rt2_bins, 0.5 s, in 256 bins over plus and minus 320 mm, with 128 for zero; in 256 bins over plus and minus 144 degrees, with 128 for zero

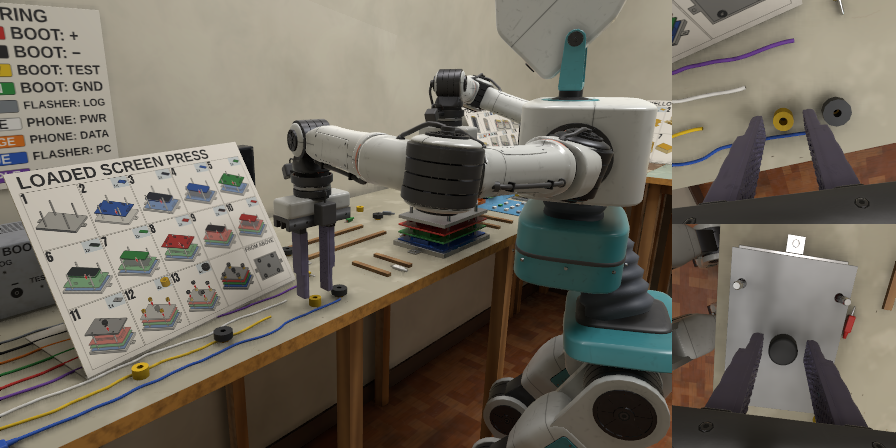R 319 -68 113, 1 0 -100, 94 -33 0, 42. L 434 365 34, 0 0 -100, -42 -91 0, 40. Base. Camera 41 1080 390, 42 -86 -28, -90 -44 -1

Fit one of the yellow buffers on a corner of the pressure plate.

0 164 106 133 128 128 126 171 127 129 121 128 128 128 222 128 128 128
